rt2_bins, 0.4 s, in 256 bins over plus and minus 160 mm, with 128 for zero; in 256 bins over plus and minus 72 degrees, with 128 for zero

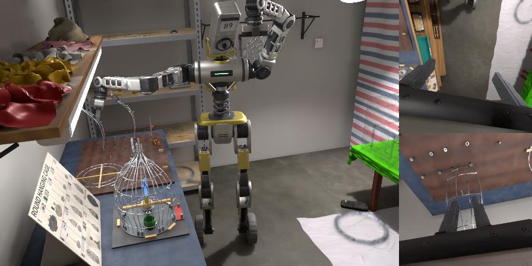R 202 -677 196, 6 -26 -96, 98 22 0, 27. L 379 136 531, 0 0 -100, 0 100 0, 110. Base. Camera 1899 -84 791, -92 -3 -38, -1 100 -6

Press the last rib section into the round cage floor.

0 127 128 128 128 128 128 255 128 128 128 128 128 128 0 128 128 128
